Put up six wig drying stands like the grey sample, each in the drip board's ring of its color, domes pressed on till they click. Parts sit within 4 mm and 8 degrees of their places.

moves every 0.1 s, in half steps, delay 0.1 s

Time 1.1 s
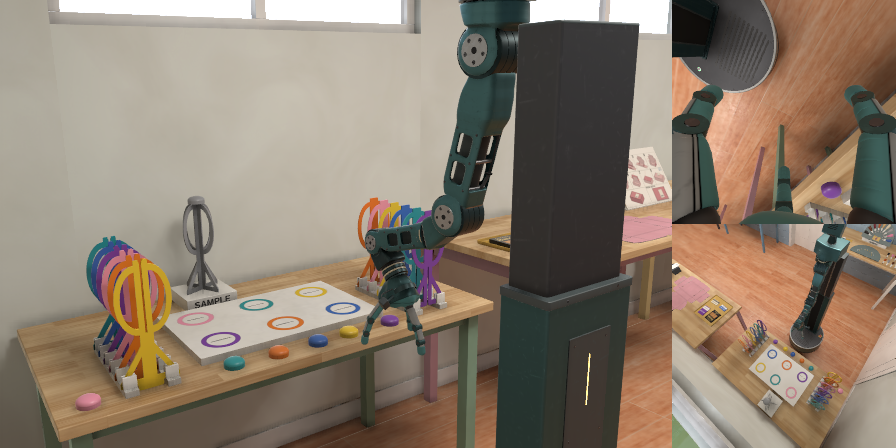C513 R531652613500600500445500584148t500416653i573542653m427542653e560568581

hold
R489498498501492501500t500506500i495497500m505497500
R470492494503478506500t500512500i490494500m510494500
R450486490503462508500t500511500i490494500m510494500
R438482485505452510500t500508500i491495500m509495500
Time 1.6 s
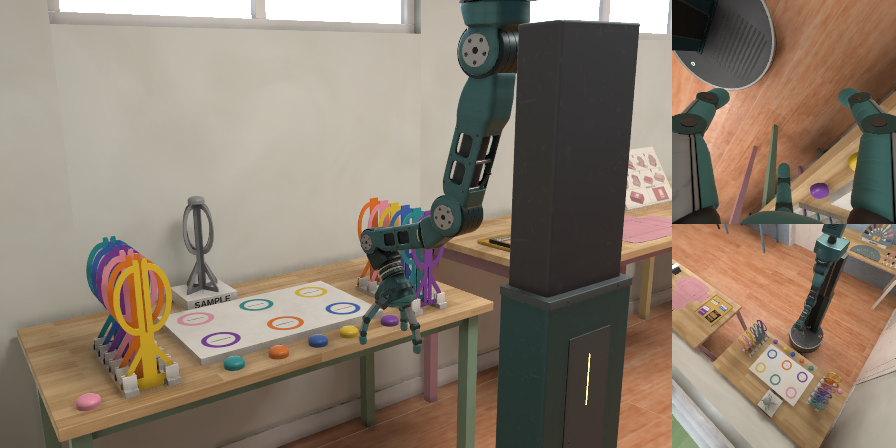C513 R525651612497600501434497575129t500427653i563536653m437536653e558568580

R440482486505454510500t500506500i491495500m509495500
R453484490503466508500t500505500i491495500m509495500
R473490494503480506500t500506500i491495500m509495500
Rt500507500i491495500m509495500
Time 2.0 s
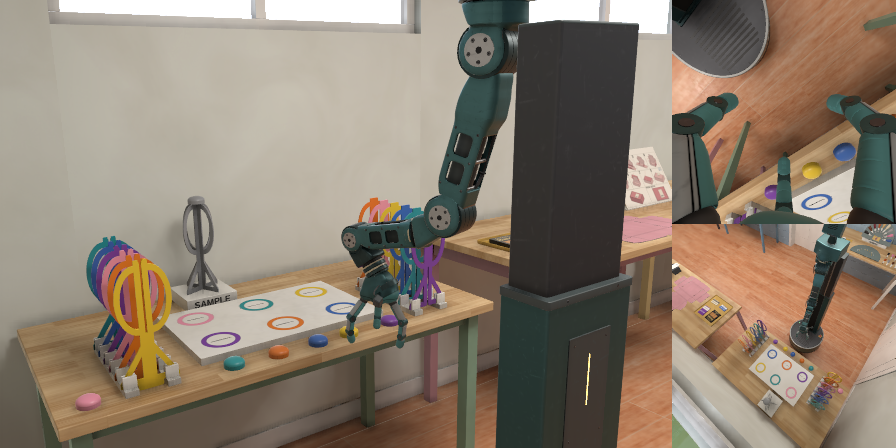C513 R515648610491600503417491556108t500434653i553530653m447530653e555568579

R499500499t500508500i490494500m510494500
Rt500508500i490494500m510494500
Rt500508500i490494500m510494500
Rt500508500i490494500m510494500 B501500500
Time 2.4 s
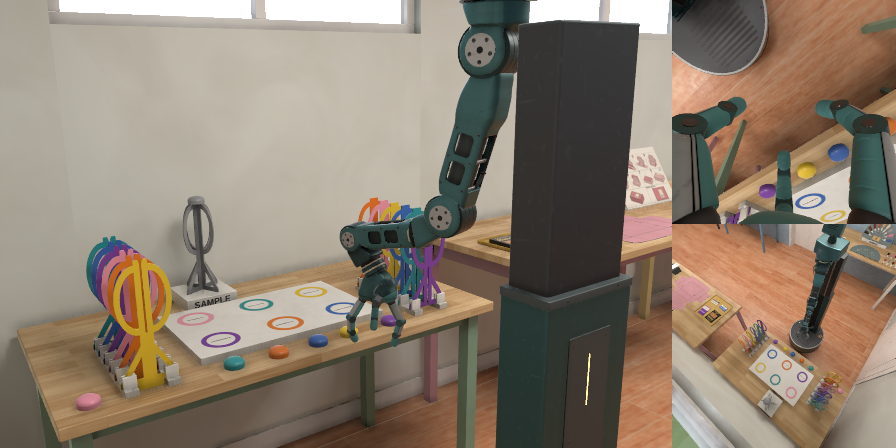C513 R515648609491600503417490555083t500445653i541523653m459523653e555568579

Rt500508500i489494500m511494500 B508500502
Rt500510500i489494500m511494500 B521500506
Rt500512500i489493500m511493500 B537500510
Rt500512500i489493500m511493500 B550501513
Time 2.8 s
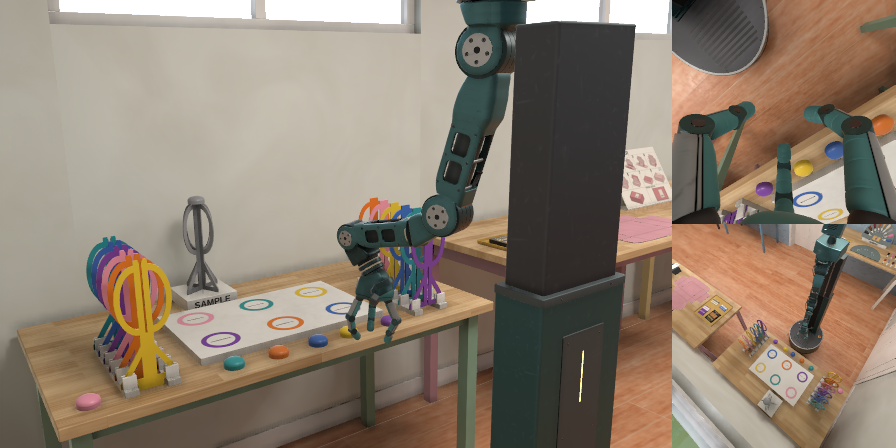C513 R511647614490599504416490554055t500457653i528516653m472516653e551568585

Rt500513499i493496499m507496499 B558501515
Rt500513499i494497499m506497499 B562501516
Rt500513500 B561501515
Rt500502500i496498499m504498499 B555501514
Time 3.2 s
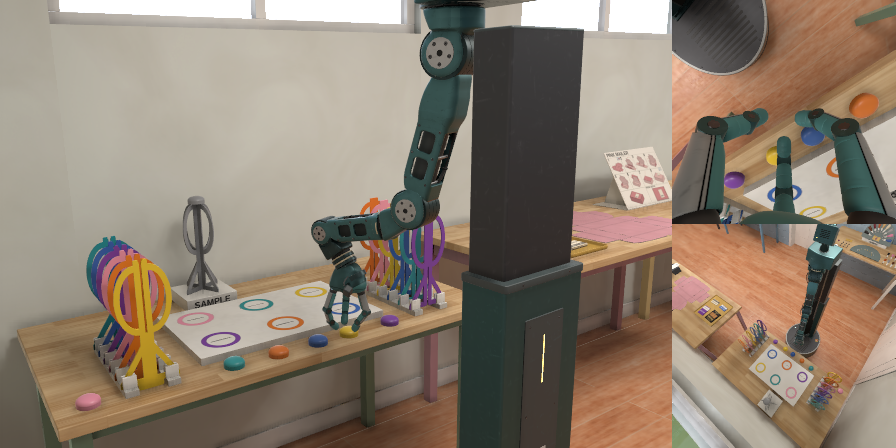C513 R493648632490600502414491550031t500474652i519511652m481511652e535568604

Rt500509496i484491493m516491493 B544500511
Rt500504500i499500501m501500501 B531500507
Rt500509497i493496496m507496496 B515500504
Rt500498502i507504503m493504503
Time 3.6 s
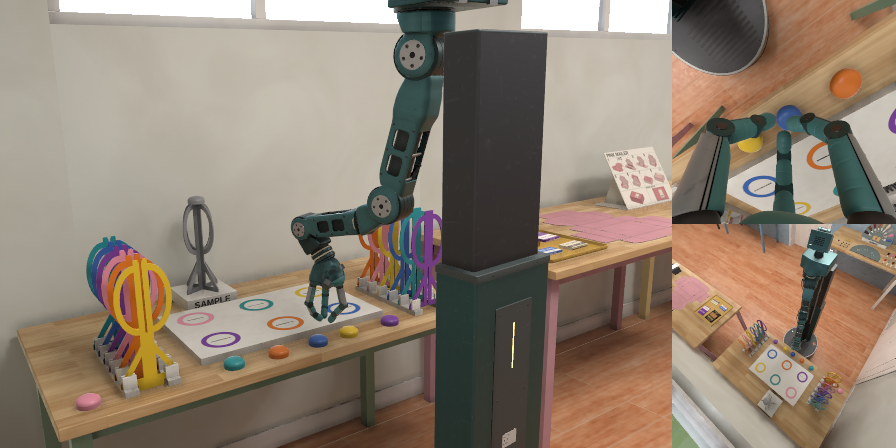C513 R483648642491600502413491548015t500481651i512507650m488507650e526568614

Rt500498501
Rt500497502
hold
hold
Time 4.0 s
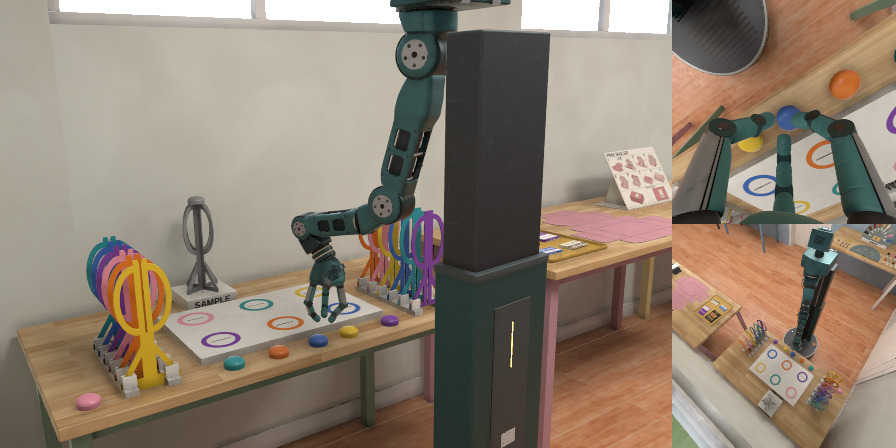C513 R484648640490599502413490548024t500479652i517510652m483510652e526568614

R482496498501488501500
R465486486503474506500
R446474474505458509500
R434466468505448511500
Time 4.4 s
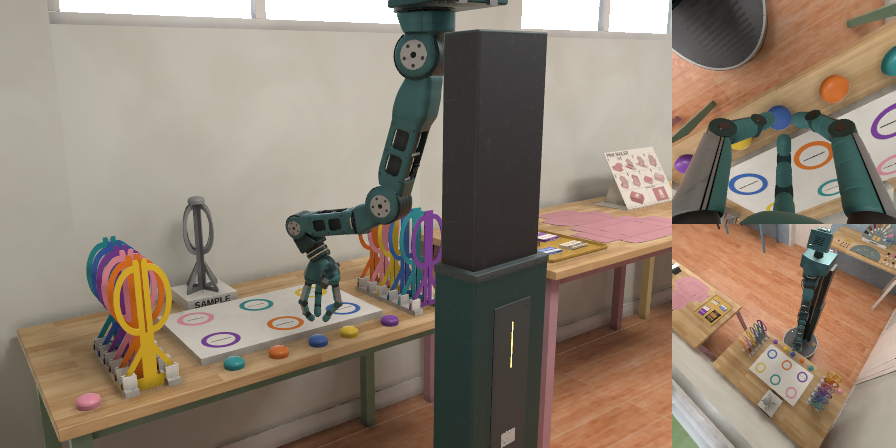C513 R477645639487599502406487533025t500479652i518510652m482510652e524568613

R423460465507440513500
R418458462508436512500
R416454461508436512500
R418450459508436512500
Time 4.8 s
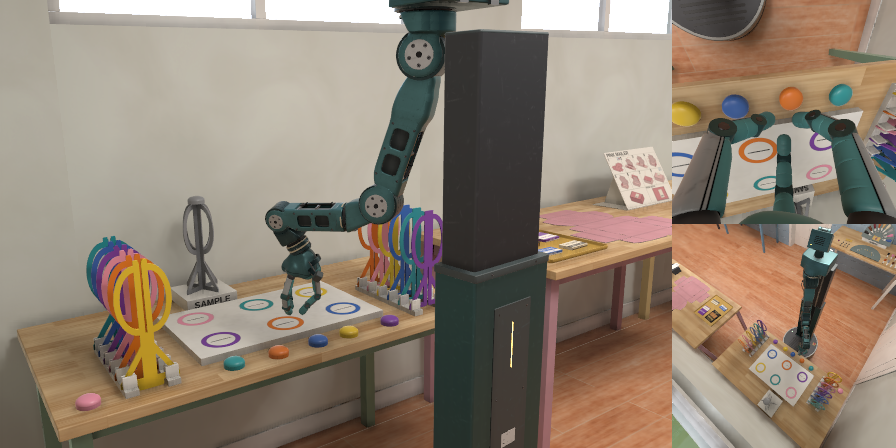C513 R461637631478598500403478489025t500479652i518510652m482510652e519566610

R418446457510436510500
R418444454510436510500
R418444454510436510500
R418444454510436510500
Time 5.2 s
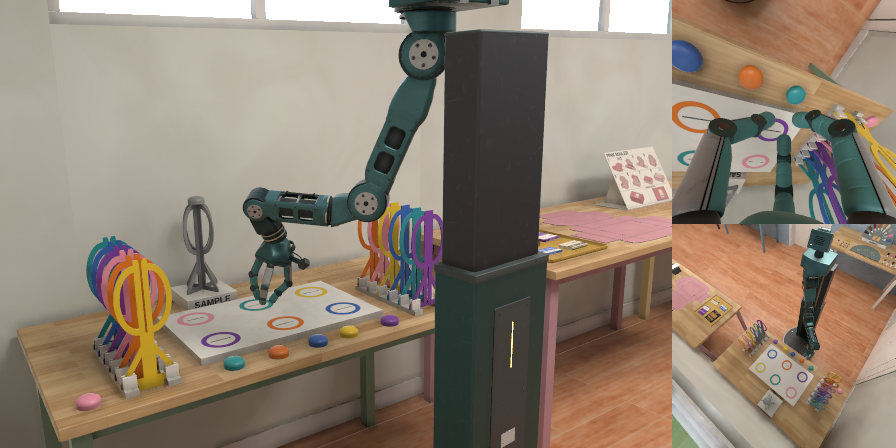C513 R444625621472596494420474446025t500479652i518510652m482510652e511564607

R419442452511436512500
R421442451512436513500
R421442451514436512500
R421440451514438512500
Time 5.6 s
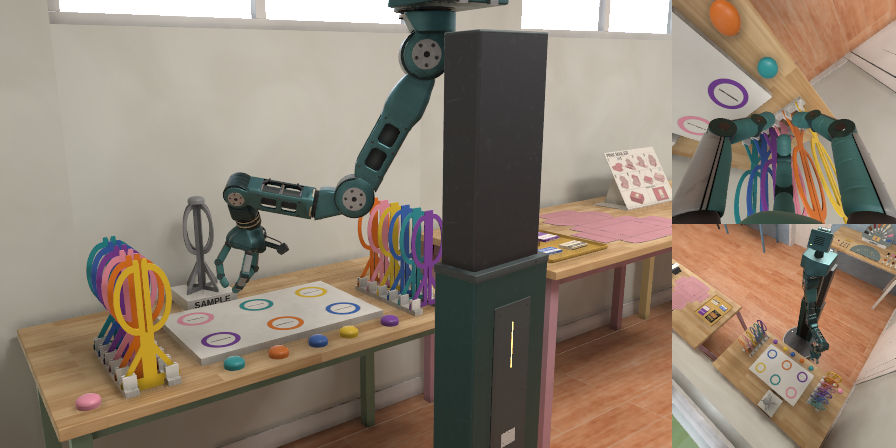C513 R427613611469594489455475414025t500479652i518510652m482510652e503560602

R422440450512438513500
R422440452512436513500
R421440454514436512500
R415438456515438513500
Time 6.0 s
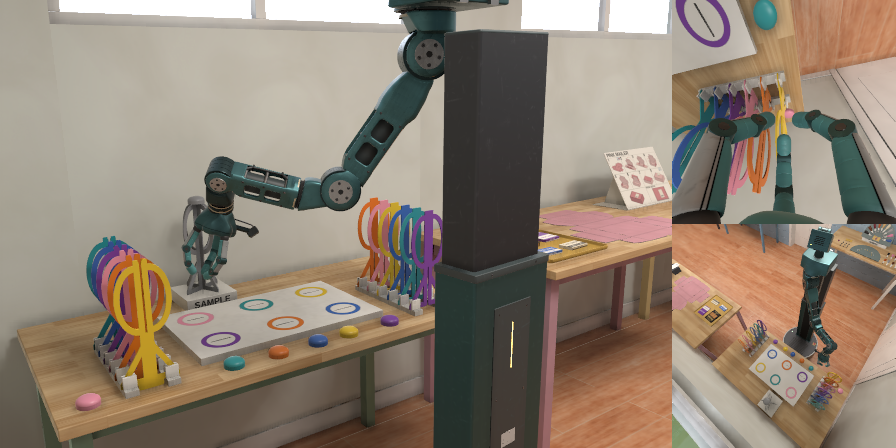C513 R410601601468593483500482402025t500479652i518510652m482510652e494554598

R409442462515440516500
R406448467515440516500
R413460475512446516500
R426474482510454513500
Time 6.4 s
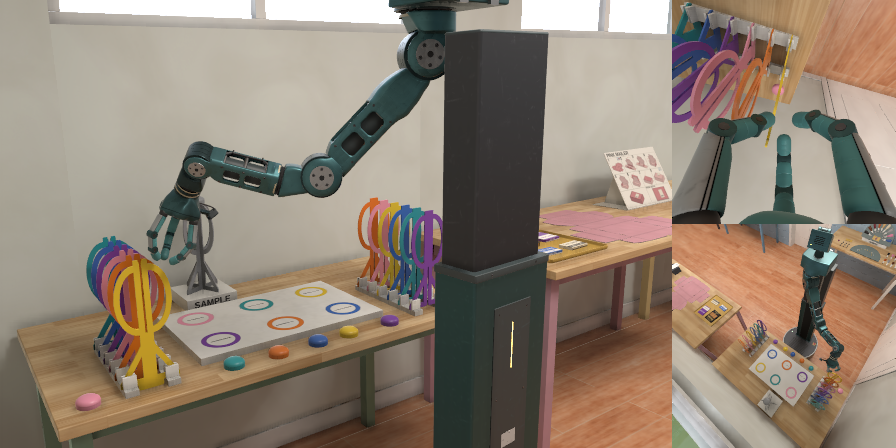C513 R392590594466592479542495409025t500479652i518510652m482510652e484545596

R447492490505468509500
R466502493501482507500
R485504495500492506500
R496502498
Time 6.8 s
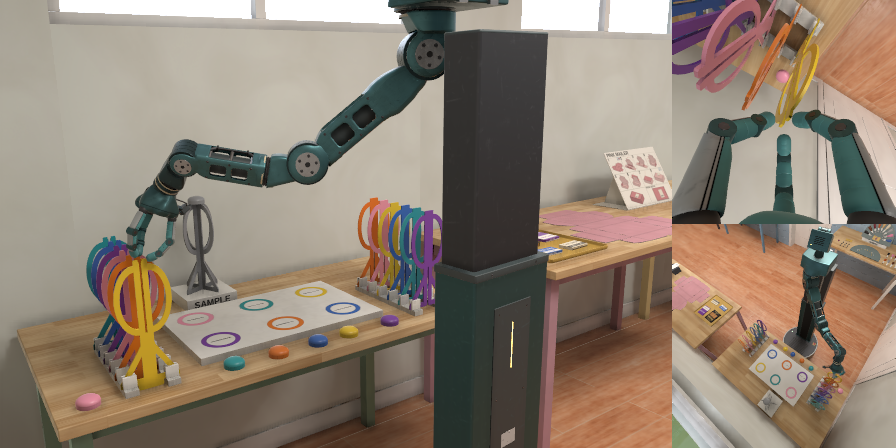C513 R383589592466591476556499417025t500479652i518510652m482510652e479540597

hold
hold
hold
R490520487t500503500i498499500m502499500
R480538475500502500500t500505500i496498500m504498500
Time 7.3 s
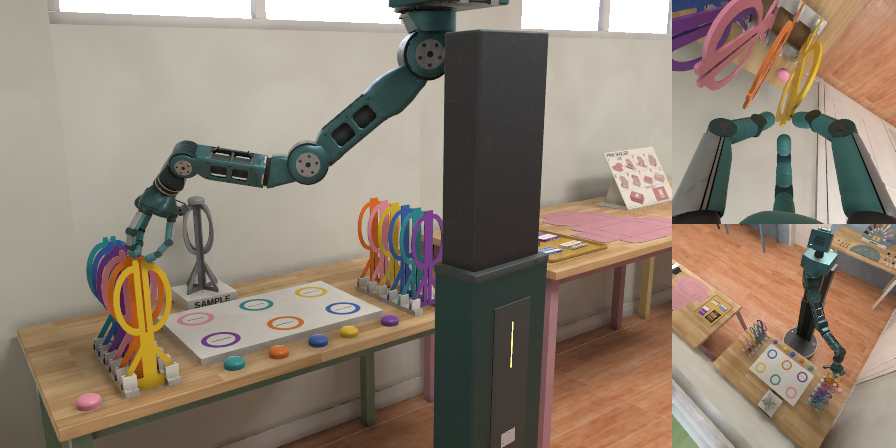C513 R383589592465591476556500417024t500479652i518510652m482510652e478540596

R480544475t500505500
R483536485t500505500i496498500m504498500
R492520494t500505500i496498500m504498500
Rt500505500i496498500m504498500
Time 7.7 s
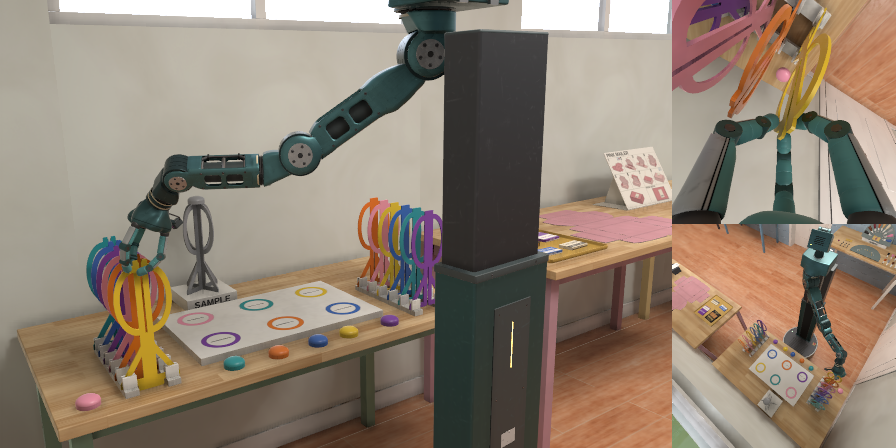C513 R379598587465591476556500417014t500486652i513508652m487508652e474533594

Rt500505500i496498500m504498500
R501500501t500500499i495497500m505497500
Rt500499500i500500499
Rm506497499
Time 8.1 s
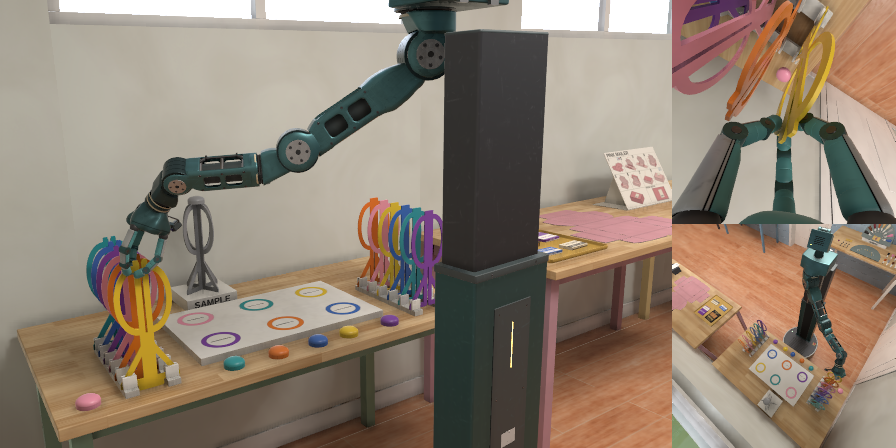C513 R379598588465591476556500417007t500487653i510506653m490506653e474533594

Rt500512495i488493493m511493493
Rt500523487i475486483m522487482
Rt500529481i469482475m529483473
Ri472484476m528483474
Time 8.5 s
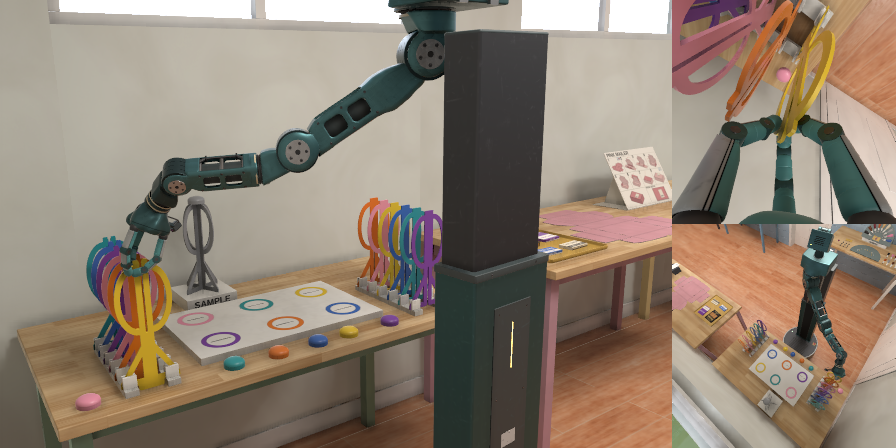C513 R379598588465591476556500417000t500489652i506503650m494503651e474533594

R501496499i472484475m527483475
R501480499t500527482
R500462500
R500448500
R503444500m527483476
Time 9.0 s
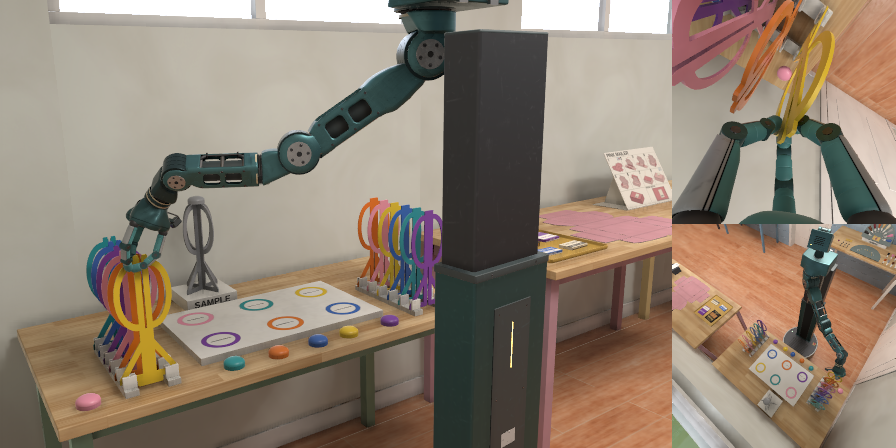C513 R379593587465591476556500417000t500489652i505503650m494503651e475535594

R508446503500496497500m527483476
R518452508500488497500m528484474
R538464520500478497500i473484476
R557474526500468497500
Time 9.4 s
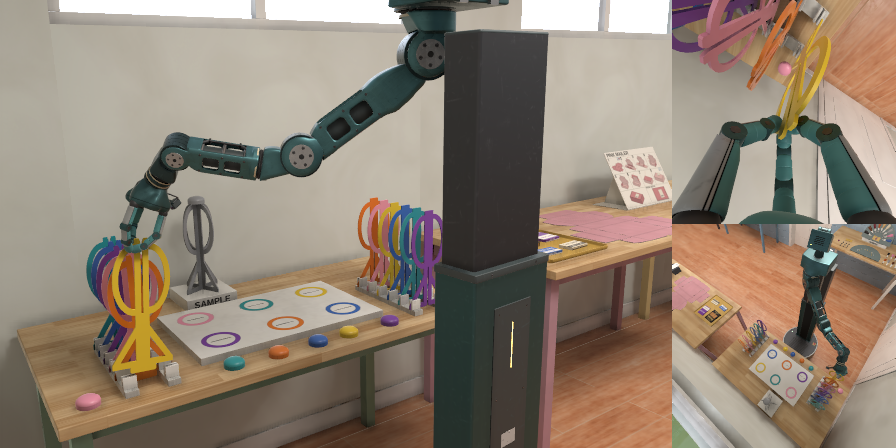C513 R382582588467591475560500420000t500489652i505503650m495503651e478539596

R568480529500464497500
R567480527500464497500
R554488523500472497500
R538494514500478497500
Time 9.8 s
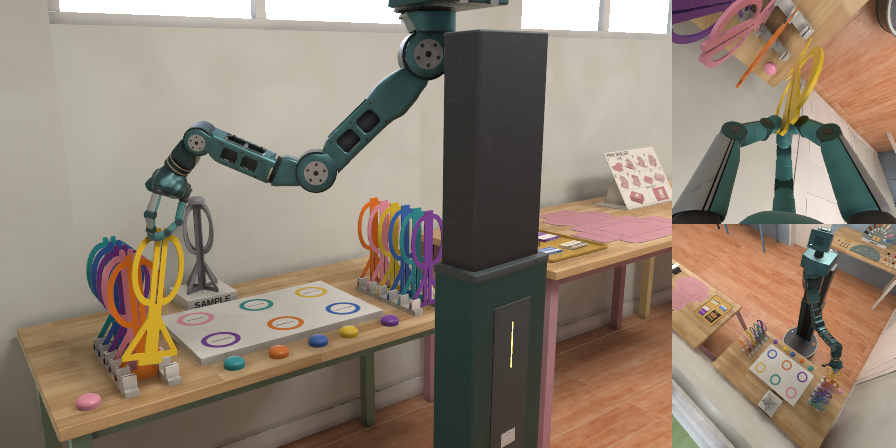C513 R395578594475592468577499437000t500489652i505503650m495503651e486548602

R518498508
R506500503
hold
hold
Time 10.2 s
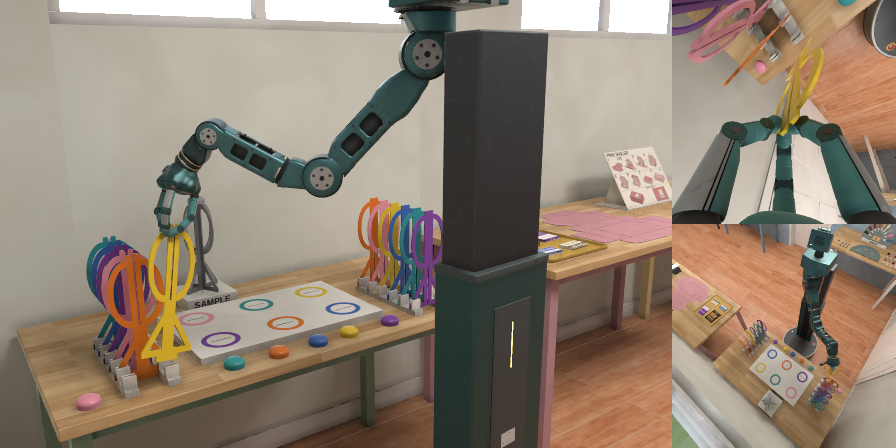C513 R399578595479592467582498442000t500489652i505503650m495503651e487549603

hold
B498500494
B496500483
B492500469
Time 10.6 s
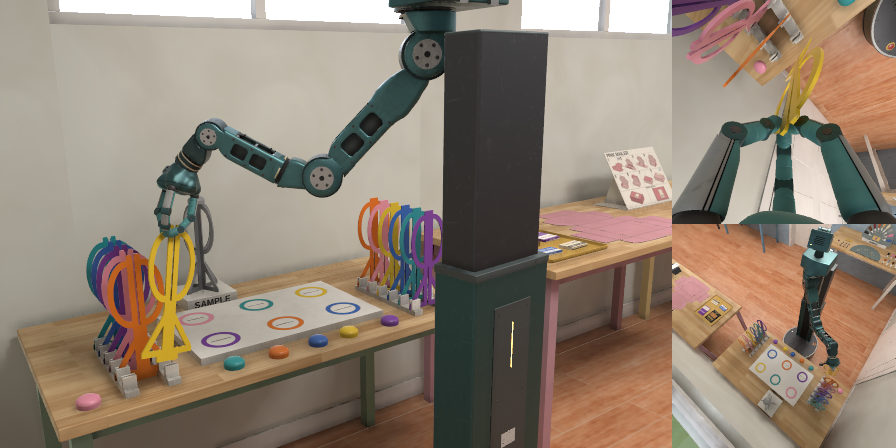C513 R399578596478592467581498441000t500489652i505503650m495503651e488549604

R503498500 B490500456
R504498501 B487501445
R503498503 B485501435
R502498504 B482501428
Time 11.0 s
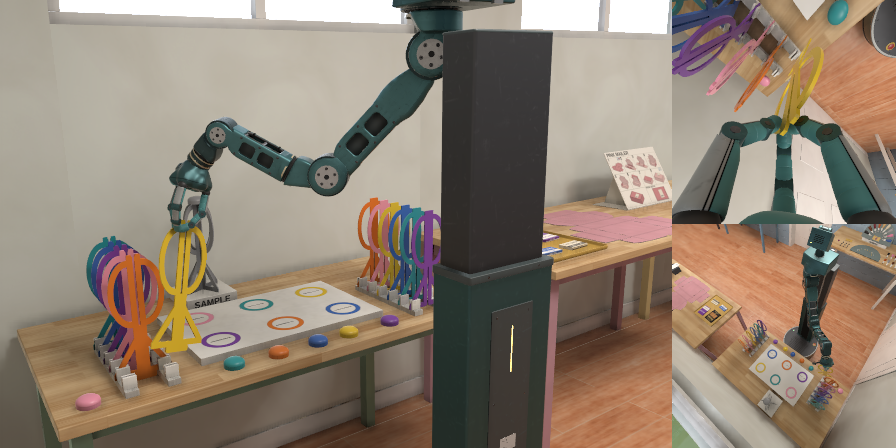C513 R405578613474592470573498431000t500489652i505503650m495503651e494549610

B481501423
B480501420
B480502418
B480502418
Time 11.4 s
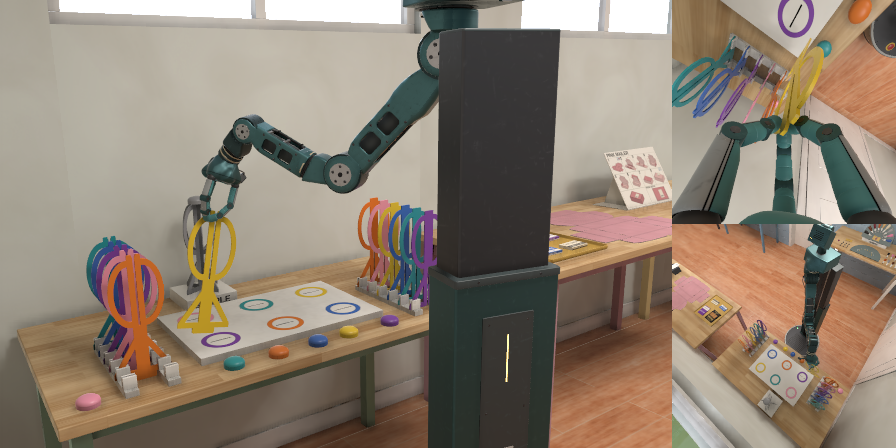C513 R418578639468592476556498417000t500489652i505503650m495503651e505549616

B481502422
B483501429
B485501436
B487501444
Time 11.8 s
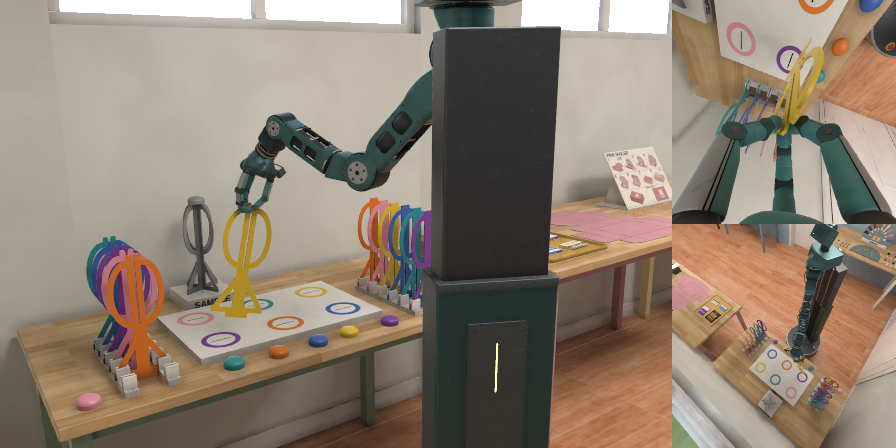C513 R437578662464592484536498407000t500489652i505503650m495503651e516549620

B489501454
R498500500 B492501467
R498500498 B495500481
B499500493
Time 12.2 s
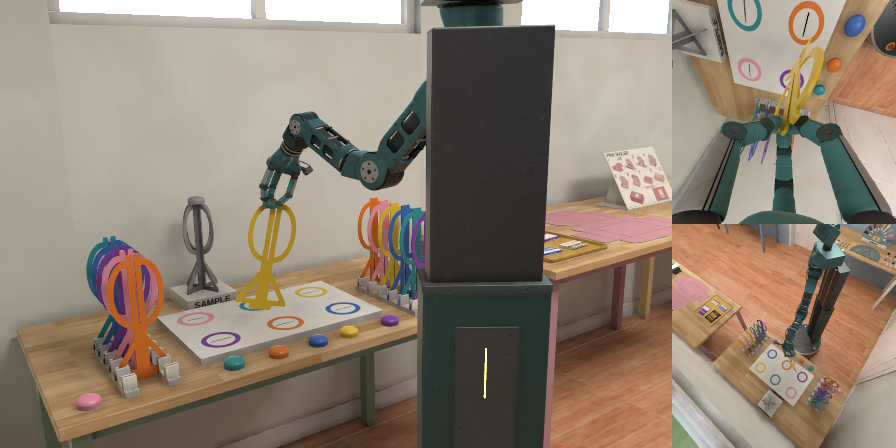C513 R450578672462592488525498403000t500489652i505503650m495503651e522549621

R498502500 B508500499
B520500500
B533500499
R501502510 B544500498
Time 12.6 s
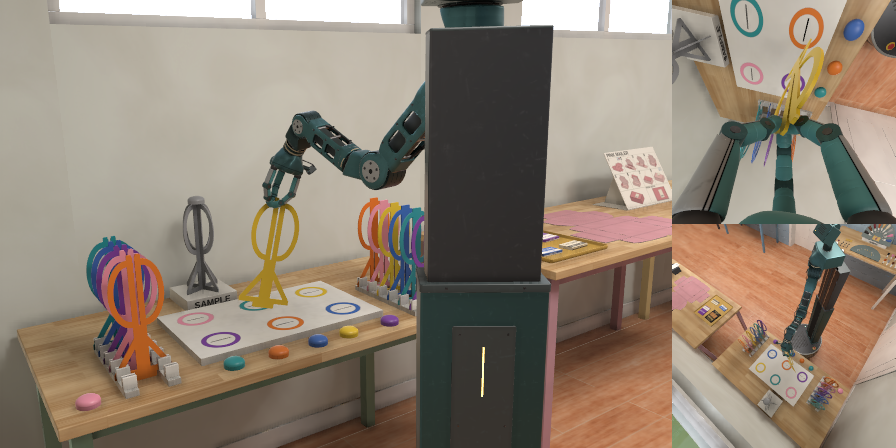C513 R450577676462592489524499403000t500489652i505503650m495503651e522549628

B554500497
B561500496
B566500496
B568500497
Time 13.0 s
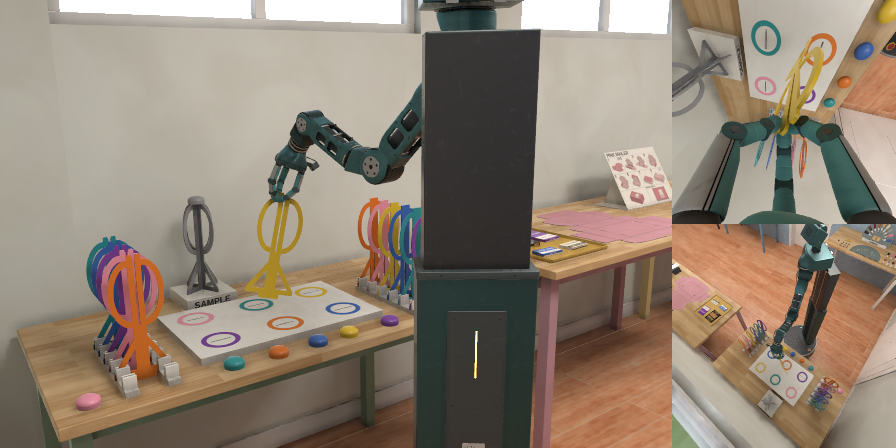C513 R452578701462592489524498403000t500489652i505503650m495503651e524549652

B568500497
B565500497
B559500497
B551500498
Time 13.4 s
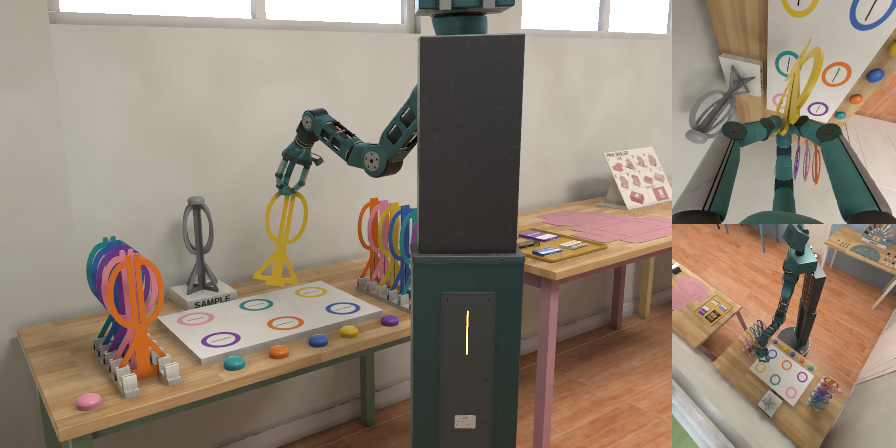C513 R454578729462592489523498403000t500489652i505503650m495503651e526549680

B541500498
B530500499
B517500499
hold
